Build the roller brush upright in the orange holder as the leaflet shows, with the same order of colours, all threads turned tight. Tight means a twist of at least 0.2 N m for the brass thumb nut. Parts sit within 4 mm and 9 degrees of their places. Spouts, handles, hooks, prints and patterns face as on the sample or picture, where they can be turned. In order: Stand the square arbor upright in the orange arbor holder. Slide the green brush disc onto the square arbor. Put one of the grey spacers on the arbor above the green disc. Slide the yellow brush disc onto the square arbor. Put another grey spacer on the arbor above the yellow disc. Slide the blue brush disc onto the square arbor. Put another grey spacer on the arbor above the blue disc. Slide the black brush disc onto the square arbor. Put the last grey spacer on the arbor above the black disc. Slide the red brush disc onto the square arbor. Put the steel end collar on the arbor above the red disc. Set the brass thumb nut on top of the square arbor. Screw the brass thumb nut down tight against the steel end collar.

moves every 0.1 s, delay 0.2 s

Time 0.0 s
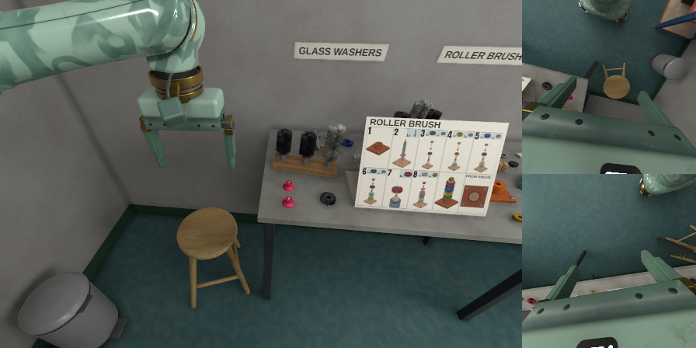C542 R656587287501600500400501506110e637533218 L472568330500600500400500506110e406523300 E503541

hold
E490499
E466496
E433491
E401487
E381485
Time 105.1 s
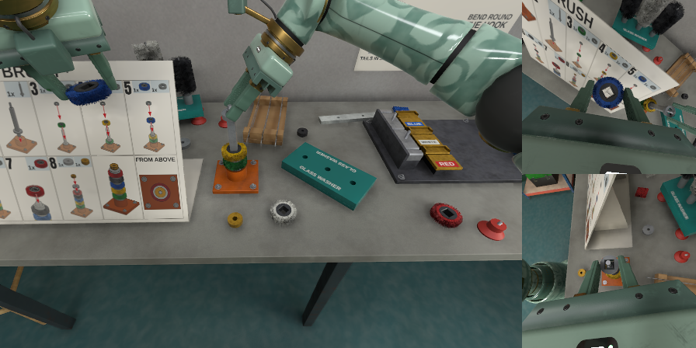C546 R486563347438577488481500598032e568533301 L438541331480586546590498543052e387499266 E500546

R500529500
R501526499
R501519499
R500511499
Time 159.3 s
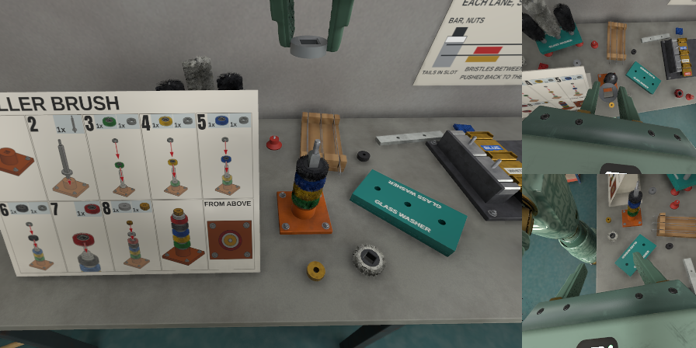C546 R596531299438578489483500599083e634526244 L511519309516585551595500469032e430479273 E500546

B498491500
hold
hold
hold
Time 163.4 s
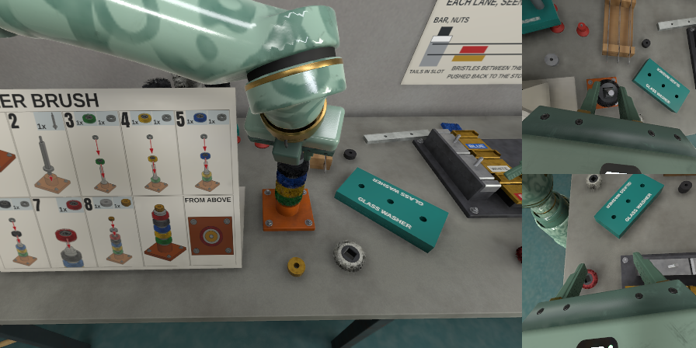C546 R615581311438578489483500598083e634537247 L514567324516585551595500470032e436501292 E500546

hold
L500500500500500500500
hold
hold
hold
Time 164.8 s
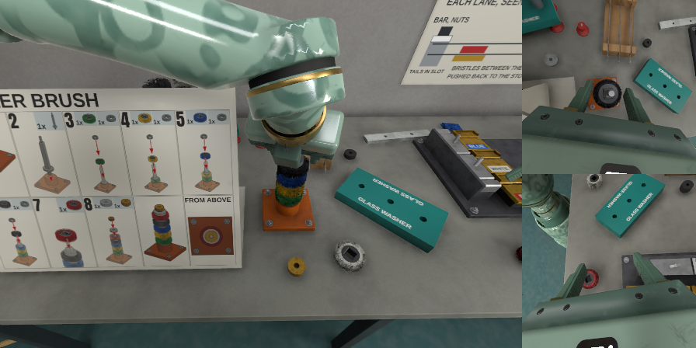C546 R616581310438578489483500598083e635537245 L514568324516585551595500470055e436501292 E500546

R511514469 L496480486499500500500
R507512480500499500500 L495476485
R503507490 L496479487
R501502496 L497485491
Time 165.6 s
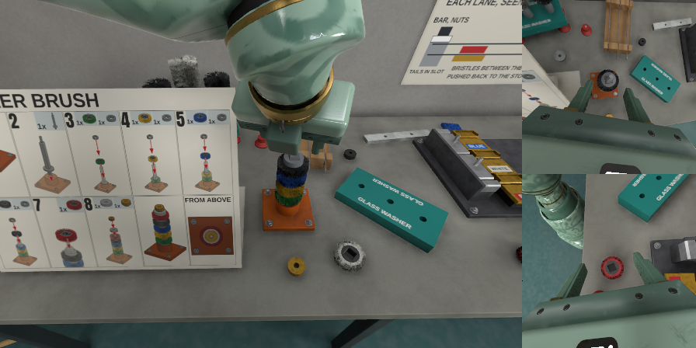C546 R622589293438578489482500598083e638540230 L512556317515585550595500470055e432494287 E500546

R500500499
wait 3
R499509499500500500493
R498520499500501500492
R499525500
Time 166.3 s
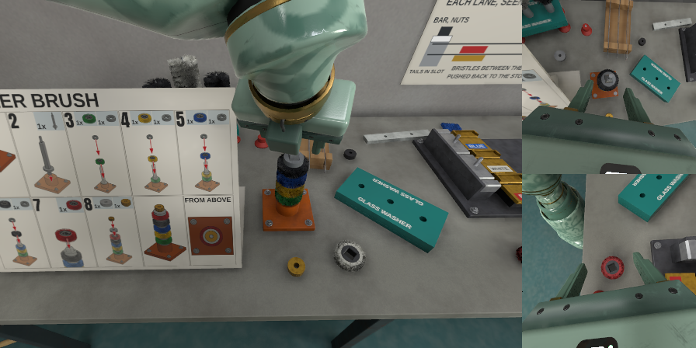C546 R622589293438578489482500598083e638540230 L512556317515585550595500470055e432494287 E500546

R499524500
R500520500500500500500
R500514499
R500506499
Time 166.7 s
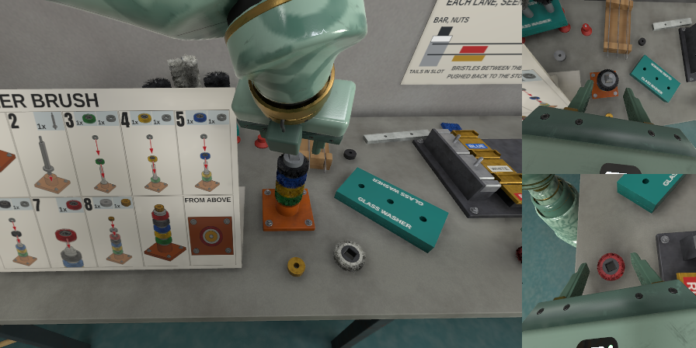C546 R621599293438578489483500598075e638541231 L512556317515585550595500470055e432494287 E500546

hold
hold
R500499500500500500474
hold
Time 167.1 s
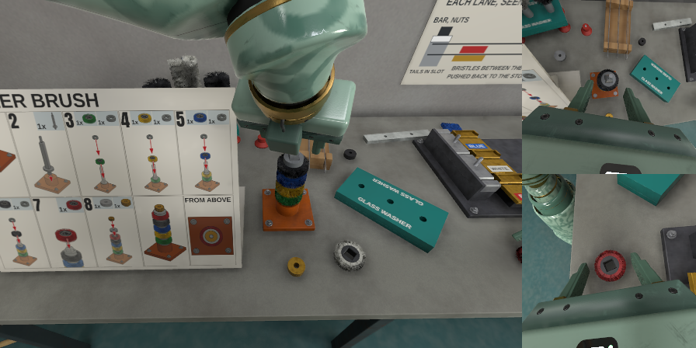C546 R621603293438578489483500598075e638541232 L512556317515585550595500470055e432494287 E500546

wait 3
R500500499500500500496
hold
hold
R500489500 L495491494
R498478500 L491481487
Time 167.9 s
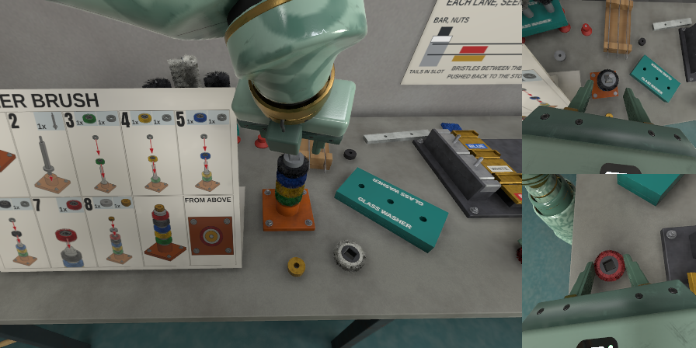C546 R622602293438578489483500598051e638541232 L512556317515585550595500470055e432494288 E500546

R491469501501501500500 L485470480
R482467503500502500500 L481464477
R469470507500504500500 L476462477
R458475511500505500500 L471465480
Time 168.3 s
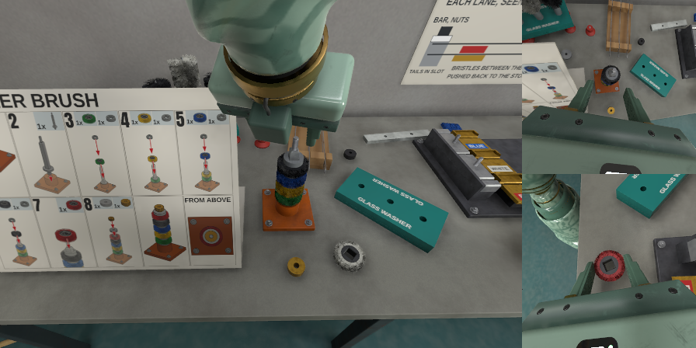C546 R619593294438578490484500599051e638540230 L507546311515585551595500470055e428490284 E500546

R452478512500506501500 L462473491
R451478512500506501500 L455483503500500500500
R452478513500506501500 L452492512
R452478512500506501500 L451497517
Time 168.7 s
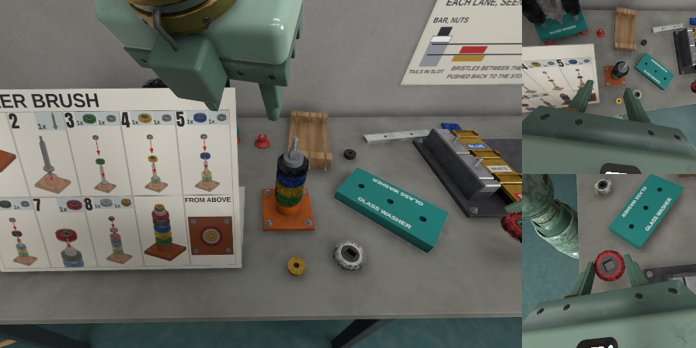C546 R601583299438578494491500600051e638539230 L493533305516585551595500470055e414485275 E500546

R452478512500507501500 L452500519
R452477512500507501500 L455500518
R452478512501506501500e496491523 L466500513
R452478512501506501500e494488525 L478500508e485512495
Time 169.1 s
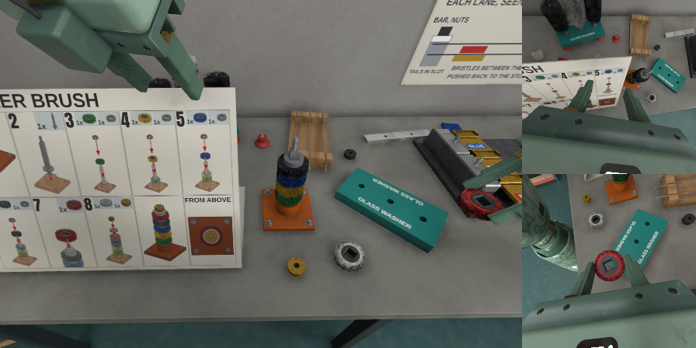C546 R581573304438578500501501600051e637538235 L472532313516585551595500470055e395492269 E500546

R453478512500506501500 L489499504e492510500
R453478513500506501500 L495499502e497505501
R452478513500506501500 Le500500500
R452478512500507501500 L500500499
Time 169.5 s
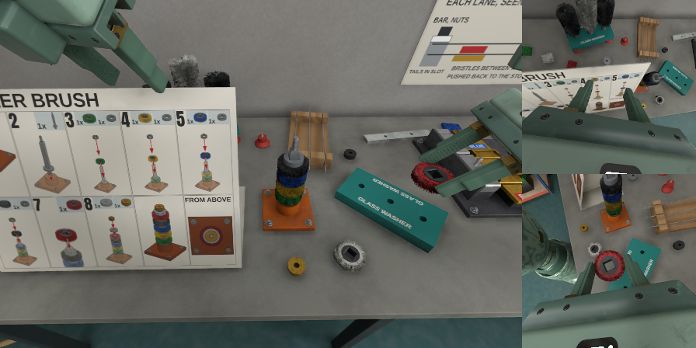C546 R560564310438578506510500600051e635534246 L464532316516585551595500470055e387498266 E500546

R453478512500507501500
R456480511501506501500
R466484509501504501500
R477489506500503500500 L500499499
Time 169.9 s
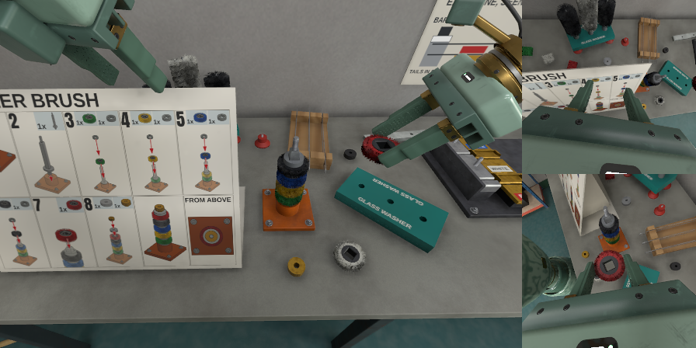C546 R540555315439578512519500598051e628528261 L464532316515585551596501470055e387498266 E500546

R488494503
R495497501
R499499500501500501500
hold
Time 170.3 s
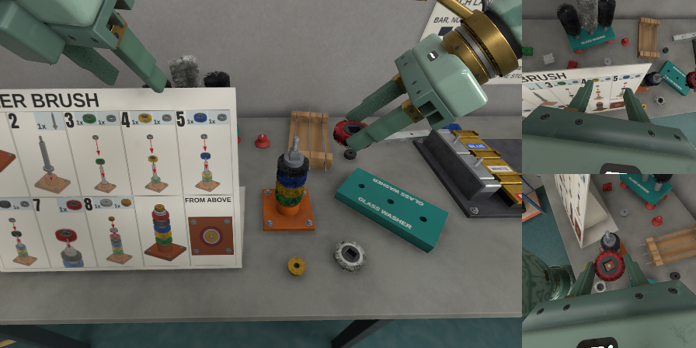C546 R532551318439578514523500597051e622524269 L464532316515585551596501470055e387498266 E500546

R500500499500500500500
hold
R498499500
R490500503
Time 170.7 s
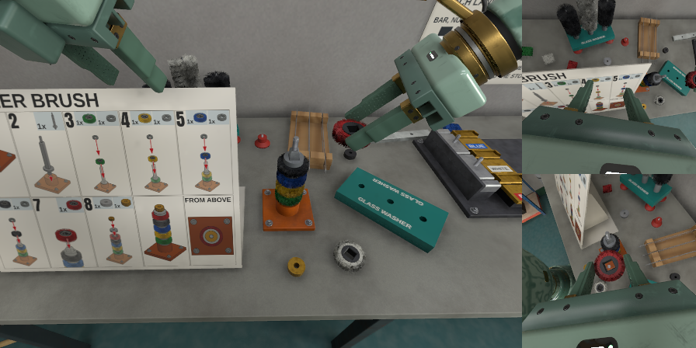C546 R531551318439578515523500597051e622524269 L464532316515585551596500470055e387498266 E500546

R479500506
R470501508e481492520
R467502509500500500500e477491522
R470504508
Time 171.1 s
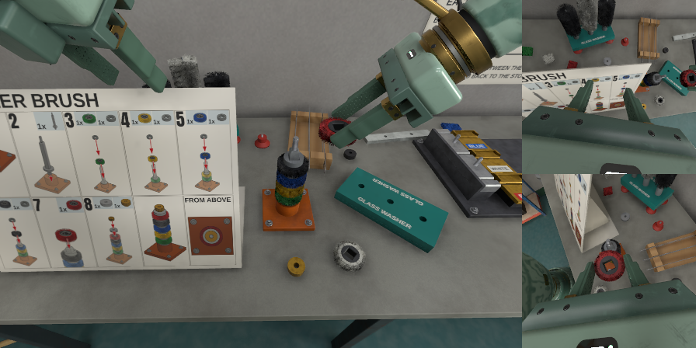C546 R525551320439578514523500597051e619523272 L464532316515585551596501470055e387498266 E500546

R477507506
R487510503
R496513501
R500515500
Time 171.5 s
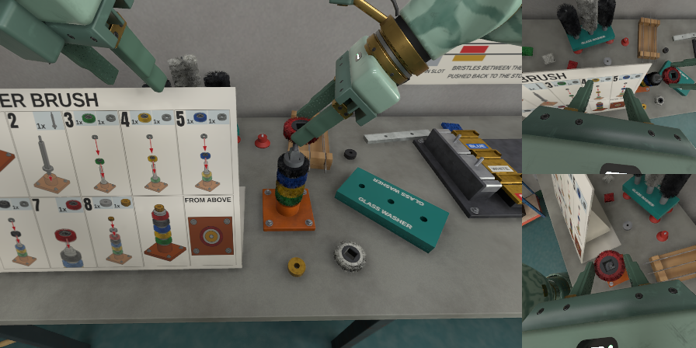C546 R514554323439578514523500597051e610521281 L464532316515585551596501470055e387498266 E500546

R501516499
R500514499
R500512499
R500510499
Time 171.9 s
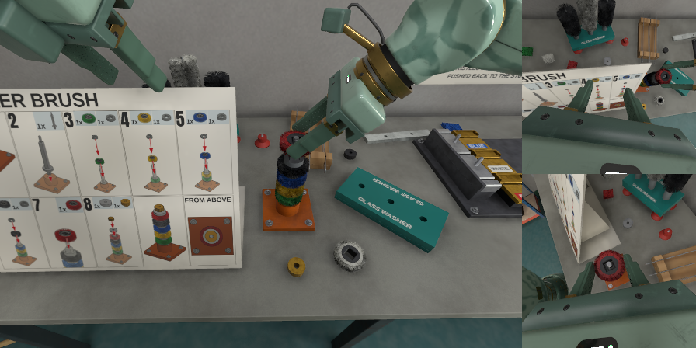C546 R513560323439578514523500597051e610524282 L464532316515585551596500470055e387498266 E500546

R501508499
R501505500
hold
R500500499
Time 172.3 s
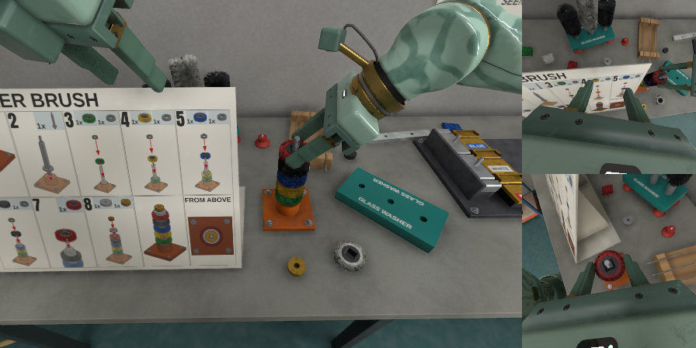C546 R513565323439578515523500597051e610526282 L464532316515585551596500470055e387498266 E500546

hold
R500500499499500500524 L498499500
L489499499
R501499499 L478500499
R506491498 L465500499
